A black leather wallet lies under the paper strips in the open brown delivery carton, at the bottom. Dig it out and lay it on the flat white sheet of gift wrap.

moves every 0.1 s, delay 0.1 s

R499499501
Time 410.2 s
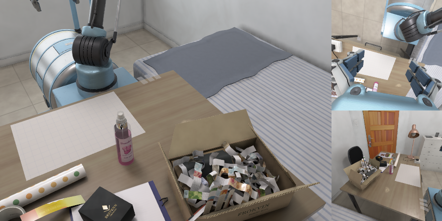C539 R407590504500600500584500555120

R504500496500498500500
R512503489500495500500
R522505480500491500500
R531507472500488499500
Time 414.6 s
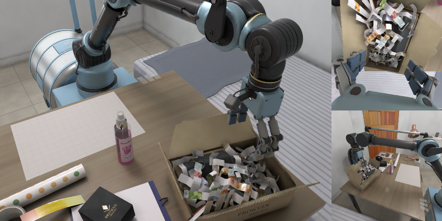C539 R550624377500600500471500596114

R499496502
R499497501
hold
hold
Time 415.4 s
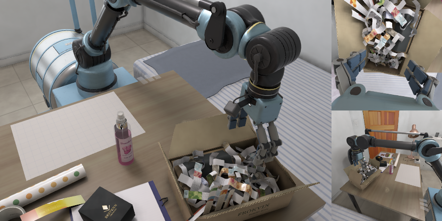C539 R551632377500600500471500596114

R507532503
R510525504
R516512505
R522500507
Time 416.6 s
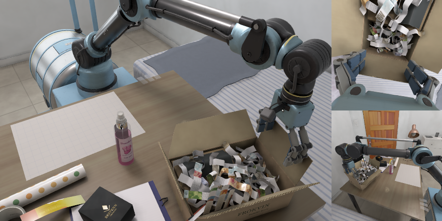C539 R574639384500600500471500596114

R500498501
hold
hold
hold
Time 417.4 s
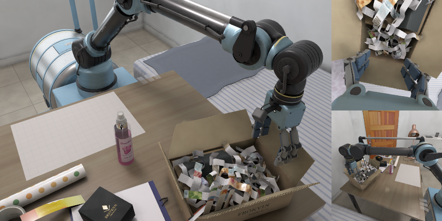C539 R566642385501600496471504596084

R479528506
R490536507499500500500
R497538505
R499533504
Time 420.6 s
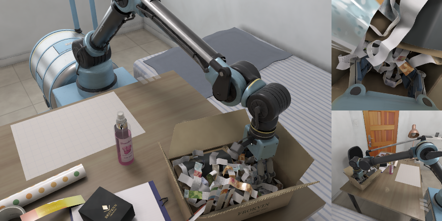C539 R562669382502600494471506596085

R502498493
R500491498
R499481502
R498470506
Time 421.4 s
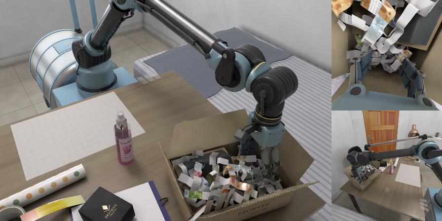C539 R562656383502600494471506596085

hold
hold
hold
R499492503501493501491
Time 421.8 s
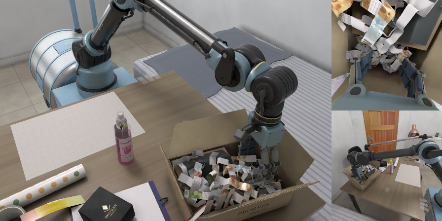C539 R562656383502600494471506596085

R499485505502487501481
R499480507503483501500
R499480507503482501486
R499484506501482502500
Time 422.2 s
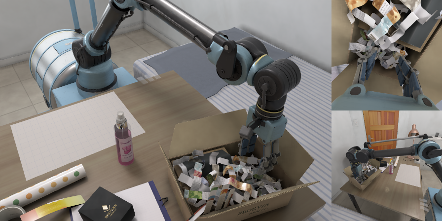C539 R561650385501600498450502587061

R499489505499482502500
R499494504498482502500
R499497502497482501497
R499499502496481501500
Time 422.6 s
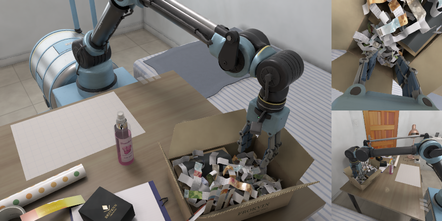C539 R561647386499600496429502571058

R499499502496481501500
R499499502496482502500
R500499502496482502497
R500499503496482501500
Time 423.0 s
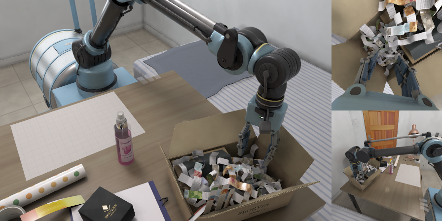C539 R561647387499599490413504549055

R499499502496482501500
R498499502496482501500
R499499502496481501497
R499499502496481501500
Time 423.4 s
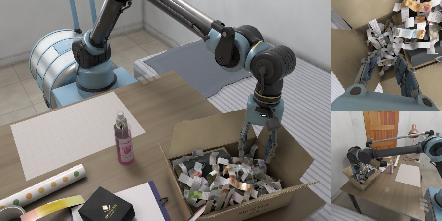C539 R561648387501599484403504523052

R499499502497482502500
R499499501496482502500
R500499501496482501497
R499499502496482501500
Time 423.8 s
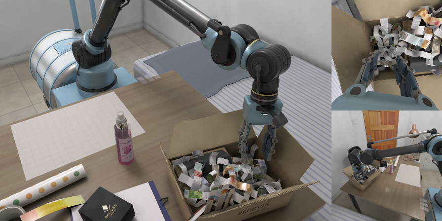C539 R561648388503598479400502496049

R499499502497482501500
R499499503497484501500
R500499502497487501500
R500498501498492500500
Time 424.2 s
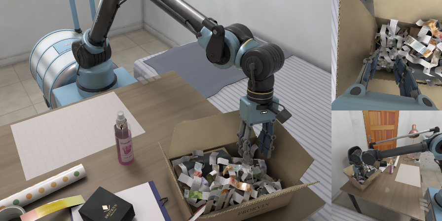C539 R561648388507597476404500473049

hold
R499498501500500500500
hold
R499499501499500500471
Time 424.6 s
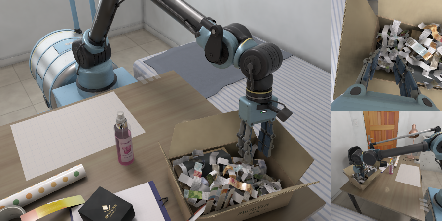C539 R561648388507597476404500471049

R498500501496500499500
R497501502493500497460
R497506502491499497466
R498511500490499497500
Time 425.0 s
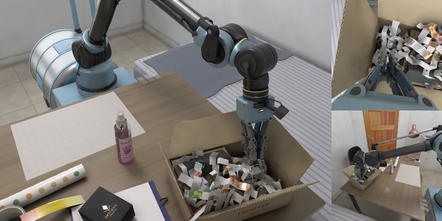C539 R560650389510594468405500470000

R499517500490500497500
R499521501491501497500
R500523501494500498500
R500522501
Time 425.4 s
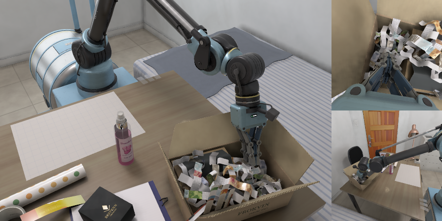C539 R560658389513589456405500470000

R499517500500500500500
R499511501501500500528
hold
hold
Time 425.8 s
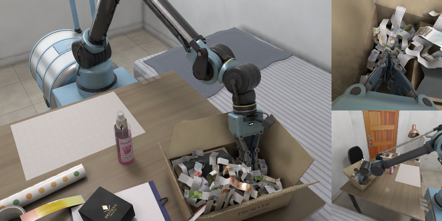C539 R560664389514589457405500470023

hold
R500499501500500500526
hold
R500500500
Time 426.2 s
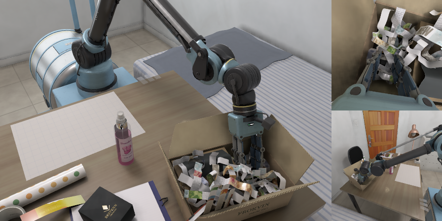C539 R560664389514589457405500470055

hold
hold
hold
hold
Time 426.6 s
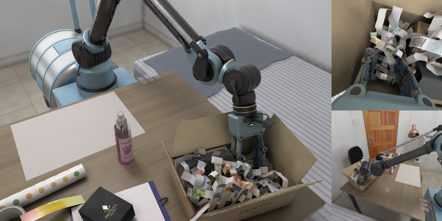C539 R560664388514589457405500470054

hold
hold
R500498501500500500490
R502499503
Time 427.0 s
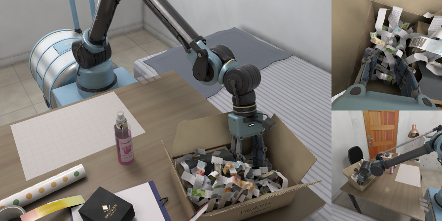C539 R560664389514589457405500470054

R504499504
R504500503
R502502502499499500497
R501504501
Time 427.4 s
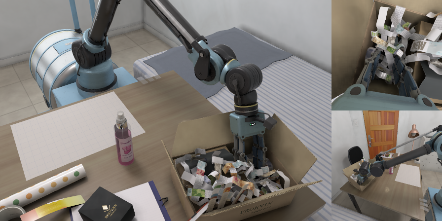C539 R561665389514589457405500470041

R500504501500500500500
R500505500
R500506500
R500499501500500500492
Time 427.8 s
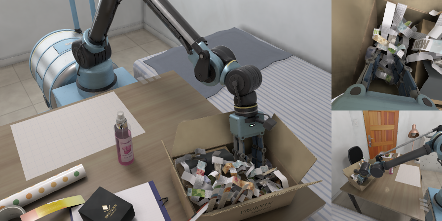C539 R561666390513589456405500470041

hold
hold
hold
hold
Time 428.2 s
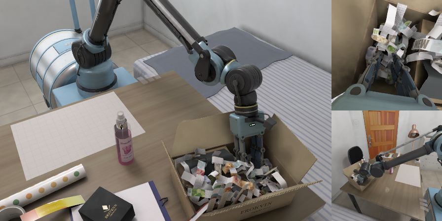C539 R561666390513589456405499470034

hold
R500500500500500499490
R500500500500500499490
R500500500500500500490
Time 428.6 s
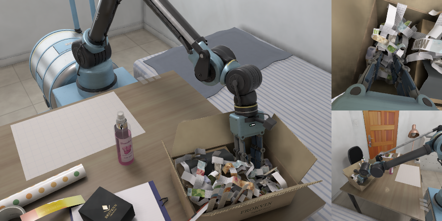C539 R561666390513589456405500470028

hold
hold
hold
hold
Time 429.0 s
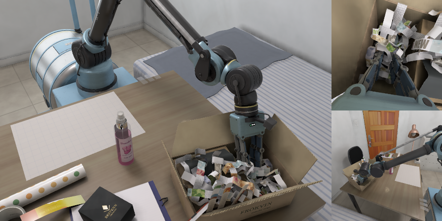C539 R561666390513589456405499470027

hold
R500492500
R500483500
R500477501
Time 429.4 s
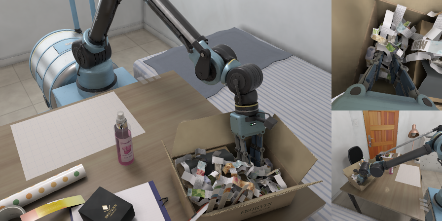C539 R561663390513589457405499470027

R500477501
R499475502504500501500
R499473501510500503504
R499473501513500504500
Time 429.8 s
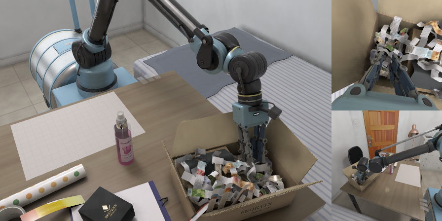C539 R561653390511592463405500470027

R500473501514500505500
R499474502515500505500
R499477502515500505500
R499480503514500504500
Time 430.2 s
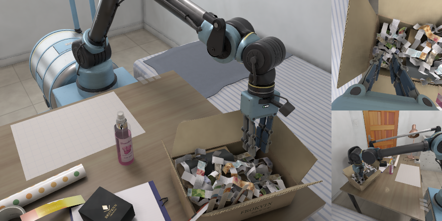C539 R561643390505598483405499470027

R499483503512500504500
R498490502507500502500
R499496501503500501500
hold
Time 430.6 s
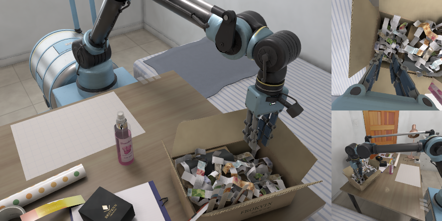C539 R561638391501600495405500470027

hold
hold
hold
R500499500
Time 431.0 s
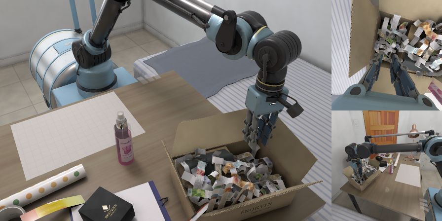C539 R561638391501600495405500470027

R500500500
hold
R500499501
hold
hold
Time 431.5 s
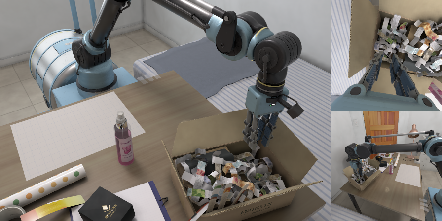C539 R561639391501600495405500470027

R500499500502507501504
R501499499504514501506
R502499498504518500500
R500498499502519500500
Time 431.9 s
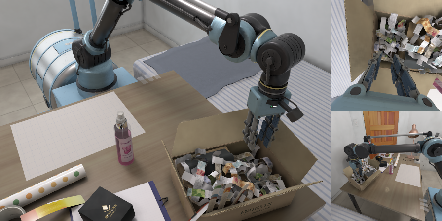C539 R562639390500600499401500486033

R500499499500520500503
R500499499500520500506
R500499499500520500500
R500500499500519500504
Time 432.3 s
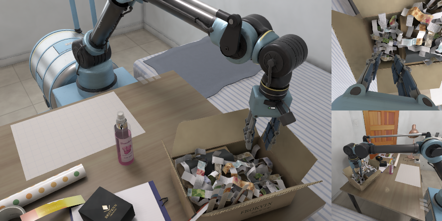C539 R562639390500600500401500515039

R500500499500519500500
R500501499500520500504
R500502499499520499500
R500503499499520499507
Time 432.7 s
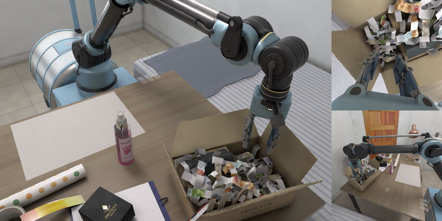C539 R562640389500600500409500542048

R500503499500519500500
R501505499500519500509
R500507499500520500500
R500508499500520500508
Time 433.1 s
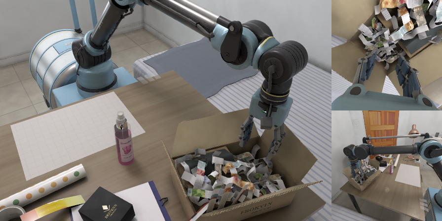C539 R562643388500600499425500566065

R500511499500519500500
R500514499500519500505
R500518499500520500500
R500521499500520500500
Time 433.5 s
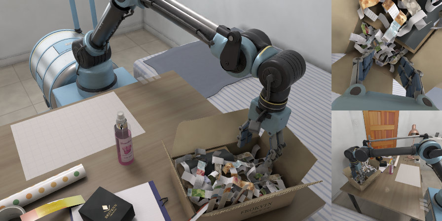C539 R562649387499600500447500585078

R500524499500519500500
R500526499500518500500
R500526499500511500500
R500524500500504500503
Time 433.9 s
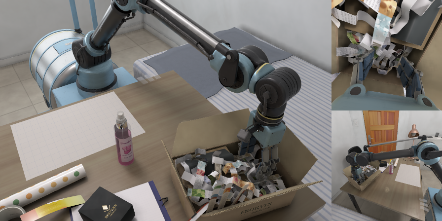C539 R563660387499600500469500595078

R500519500
R500514501
R500508501
R500503501500500500500
